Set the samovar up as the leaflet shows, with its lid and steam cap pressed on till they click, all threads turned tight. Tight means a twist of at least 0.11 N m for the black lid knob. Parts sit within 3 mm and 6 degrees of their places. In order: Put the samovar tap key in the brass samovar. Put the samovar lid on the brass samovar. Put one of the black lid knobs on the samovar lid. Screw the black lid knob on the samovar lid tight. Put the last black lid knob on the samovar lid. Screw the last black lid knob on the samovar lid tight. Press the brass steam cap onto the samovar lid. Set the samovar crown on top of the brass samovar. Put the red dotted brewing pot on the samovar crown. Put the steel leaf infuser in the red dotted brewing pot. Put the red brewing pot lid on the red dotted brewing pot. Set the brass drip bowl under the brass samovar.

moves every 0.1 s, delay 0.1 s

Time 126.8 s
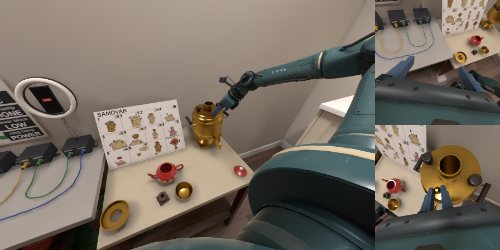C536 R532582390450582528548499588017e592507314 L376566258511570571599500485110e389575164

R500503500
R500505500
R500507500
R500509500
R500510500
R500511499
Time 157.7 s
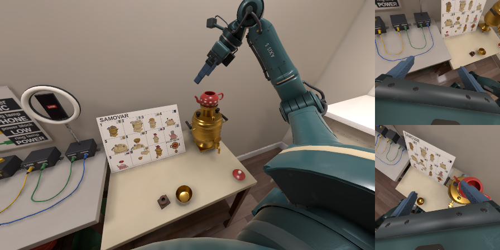C536 R512535376449583523542500591109e581544333 L376566258511570571599500485110e389575164

hold
hold
hold
B499497501
B498494501
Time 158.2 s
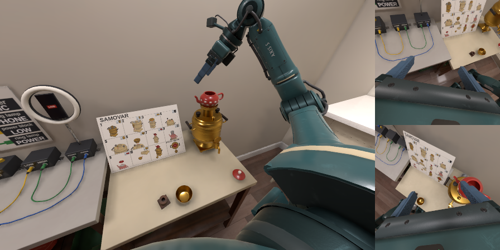C536 R512535376449583523542500591109e581544333 L376566258511570571599500485110e389575164

B497490502
B496487502
B495484503
B494481504
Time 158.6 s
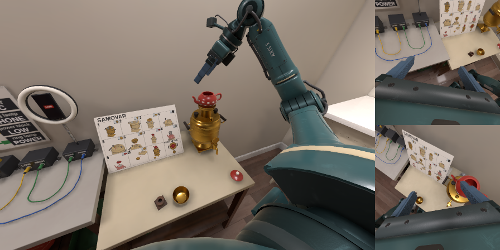C536 R512535376449583523542500591109e581544333 L376566258511570571599500485110e388575164

B494478505
B493475505
B492472505
B491470506
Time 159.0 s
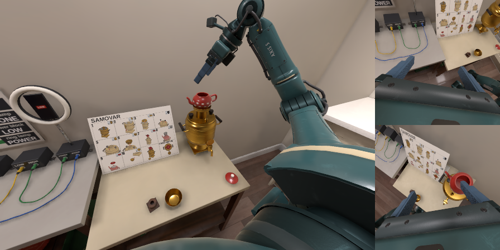C536 R512535376449583523542500591109e580544332 L376566258511570571599500485110e387575164

R501500500 B490468507
B490466507
B489464507
B489463507
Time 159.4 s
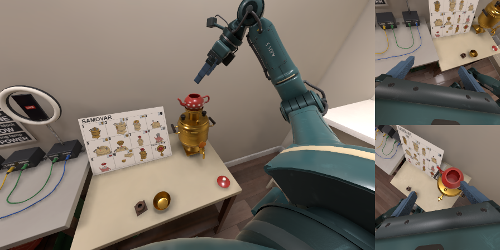C536 R512534376449583523542500591109e580544332 L376566258511570571599500485110e387575164

B489462508
B489461508
B488460508
B488461508
